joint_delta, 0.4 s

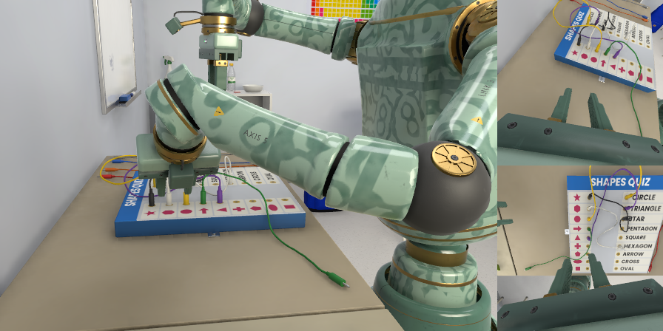R joints 113 22 -87 98 140 -117 103, 480 -60 272, 4 0 -100, 23 -97 1, 30. L joints 61 39 -43 91 118 -90 -20, 563 138 152, 10 -69 -71, -99 -14 0, 30. Torso joints 262. Base. Camera 540 781 359, -14 -95 -26, -99 14 1

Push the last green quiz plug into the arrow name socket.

R515383444417602567693500 L497498506501498495503500 B500500500
